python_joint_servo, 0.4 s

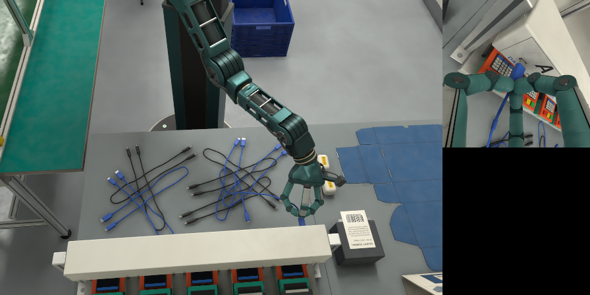R joints -61 40 57 5 -51 93, 475 542 175, 78 17 -61, 46 -81 36, 1, tips 0 -12 136, 4 2 137, -8 5 138. Torso joints 729. Base. Camera 887 429 1086, -50 -15 -85, -35 94 4
arm.servo_j([-1.060, 0.695, 0.992, 0.079, -0.889, 1.625])
arm.gripper.move(0.001)
arm.move_thumb(0.000, -0.012, 0.136)
arm.move_index(0.004, 0.002, 0.137)
arm.move_middle(-0.008, 0.005, 0.138)
torso.move(0.729)
base.move(0.000, 0.000, 0.000)

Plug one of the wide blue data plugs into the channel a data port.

arm.servo_j([-1.053, 0.725, 0.931, 0.087, -0.857, 1.613])
arm.gripper.move(0.000)
arm.move_thumb(0.000, -0.005, 0.132)
arm.move_index(-0.007, -0.004, 0.128)
arm.move_middle(0.006, -0.003, 0.127)
